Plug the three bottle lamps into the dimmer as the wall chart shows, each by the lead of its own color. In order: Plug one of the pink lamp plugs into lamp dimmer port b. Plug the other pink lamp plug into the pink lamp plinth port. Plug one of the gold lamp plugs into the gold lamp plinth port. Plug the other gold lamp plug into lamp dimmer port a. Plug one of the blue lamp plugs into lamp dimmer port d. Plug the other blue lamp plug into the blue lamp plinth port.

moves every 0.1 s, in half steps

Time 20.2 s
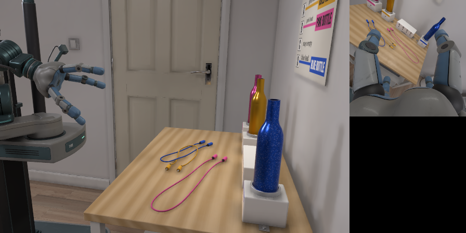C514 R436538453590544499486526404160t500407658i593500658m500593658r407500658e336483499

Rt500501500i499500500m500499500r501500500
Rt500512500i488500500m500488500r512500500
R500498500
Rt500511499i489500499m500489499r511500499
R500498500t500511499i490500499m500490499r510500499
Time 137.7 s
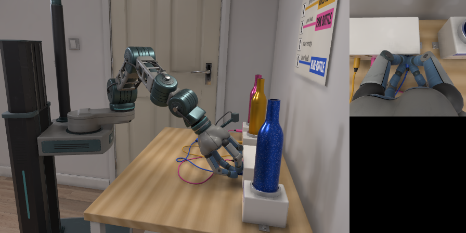C514 R547591447564575485432547444010t500489653i508500652m500518656r481500657e467513508

R507500503r503500499
R502500503t500498501i498500499m500489495r513500494
R499500503t500506497i486500492m500478488r524500487
R498500504t500510494i480500487m500472483r529500482
Ri483500489r528500483
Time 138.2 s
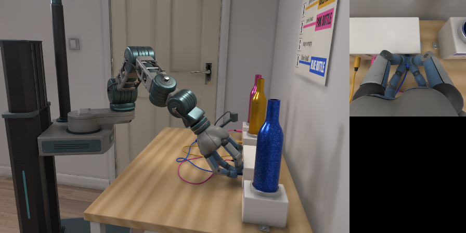C514 R547591448565574485433547443009t500489652i508500652m500517656r482500657e467513508

Rt500509495r527500483
Rm500474484
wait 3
Rt500505497i490500493m500478487r522500487
Rt500499501i499500499m500487494r514500493
Rt500493503i508500503m500496498r504500497
Rt500492504i509500504m500498499r502500499
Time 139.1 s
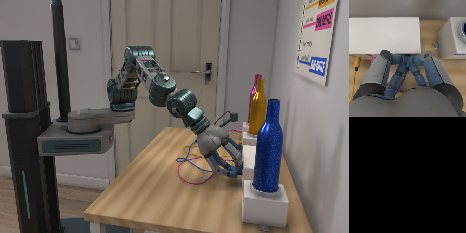C514 R547591448565574484433547443012t500487653i510500652m500518657r481500657e466513508

Ri506500502m500496498r504500498
R498500501t500501499i493500496m500486493r515500493
Rt500501500i494500497m500488494r513500494
R500500500t500495502i503500501m500497498r504500497
Rt500489504i514500505m500505500r495500500
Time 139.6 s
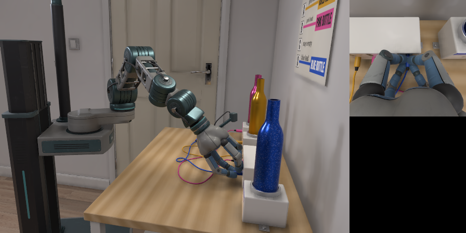C514 R547591448565574485433547443013t500486654i510500652m500518657r481500657e466513508

Rt500487504i515500505m500507501r493500501
R498500501t500486504i512500504m500508501r493500501
R502498503t500488504i510500503m500505501
R501494504t500489503i509500503m500502500r499500500
R495488503t500490503
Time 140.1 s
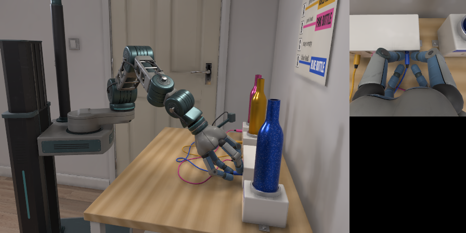C514 R545591448565575485432547444032t500476656i524500657m500527658r473500658e466512509

R488480503t500491503i507500502m500499500
R479474505
R469470514t500503499i495500498m500496499r505500498
R459464525t500510496i488500495m500492496r509500496
R460468551501490502500t500511496i486500495m500490496r511500496
